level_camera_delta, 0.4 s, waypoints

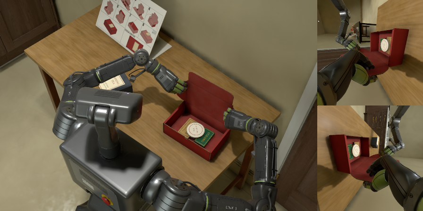R 289 1326 919, 13 71 70, -98 0 19, 24, tips 15 17 124, 21 58 125, 4 53 126, -12 60 121, -28 62 109. L 72 1326 1094, 64 71 28, -40 0 91, 23, tips 16 -18 125, 21 -54 126, 4 -58 125, -13 -68 122, -27 -67 109. Base. Camera 1497, -1 80 60, 100 1 0

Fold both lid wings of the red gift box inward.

R481500504500532500492t500504500i500493500m500499499r500500500l500500500 L508500483500468500482t501483497i499511497m500504499r501502499l499500500 B500500500
